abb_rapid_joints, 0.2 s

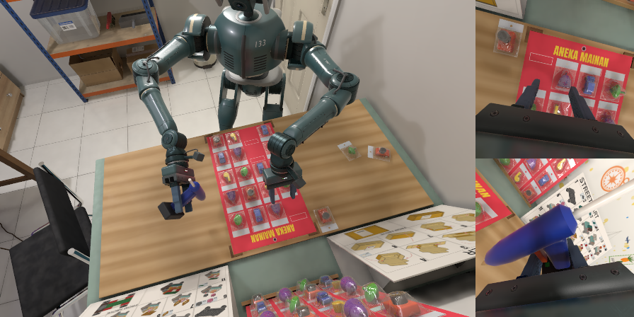R joints 100 20 -107 63 -138 20 -5, 768 -60 997, 89 36 -29, 38 -20 91, 44. L joints 101 28 -100 67 -98 80 65, 647 221 911, 33 15 -93, 43 -90 0, 58. Torso joints 275. Base. Camera 961 170 1661, -50 -14 -86, -20 98 -5
T_ROB_R: MoveAbsJ [99.6,19.7,-107.1,62.8,-137.9,19.9,-4.6], vmax, fine, tool0;
T_ROB_R: g_MoveTo 43.7;
T_ROB_L: MoveAbsJ [101.4,28.0,-100.0,66.5,-98.3,80.1,64.9], vmax, fine, tool0;
T_ROB_L: g_MoveTo 57.8;
Set_torso [274.6];
Set_base [0.0,0.0,0.0];

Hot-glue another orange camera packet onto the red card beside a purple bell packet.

T_ROB_R: MoveAbsJ [99.7,19.8,-107.1,63.0,-137.9,20.0,-4.6], vmax, fine, tool0;
T_ROB_R: g_MoveTo 41.0;
T_ROB_L: MoveAbsJ [101.7,36.3,-101.5,71.2,-104.1,75.1,62.8], vmax, fine, tool0;
Set_base [0.1,-0.1,0.0];
